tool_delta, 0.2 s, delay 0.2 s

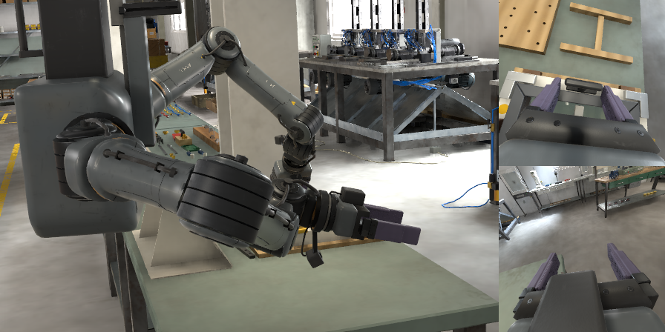R 236 362 1200, 96 26 6, 7 0 -100, 94. L 75 494 2033, -16 76 63, 97 0 25, 76. Base. Camera 575, -1 20 98, 100 6 0

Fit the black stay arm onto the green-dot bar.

R500500500 L516473445501490499460 B500500500
